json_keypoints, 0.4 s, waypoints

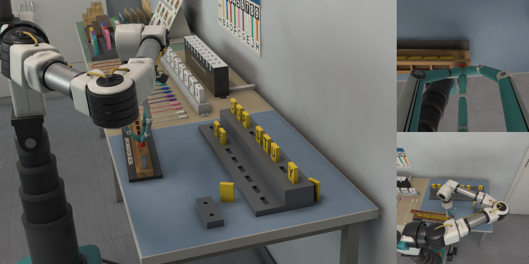R 313 -199 133, 0 0 -100, -56 -83 0, 0, tips 0 -6 199, 5 3 199, -5 3 199. Base. Camera 141 -1666 813, 21 89 -42, 97 -25 -6
{"arm": {"points": [313.4, -199.6, 252.9, 318.8, -191.1, 132.9, 307.5, -207.6, 132.9], "thumb": [0.0, -6.0, 198.6], "index": [5.0, 2.5, 198.7], "middle": [-5.2, 2.7, 198.6]}, "base": [0.0, 0.0, 0.000]}

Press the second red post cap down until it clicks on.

{"arm": {"points": [350.7, -208.9, 275.0, 367.9, -182.6, 155.0, 332.4, -234.6, 155.1], "thumb": [0.0, -30.0, 199.6], "index": [25.4, 14.6, 199.9], "middle": [-25.6, 14.8, 199.9]}, "base": [-0.6, -0.2, 0.000]}
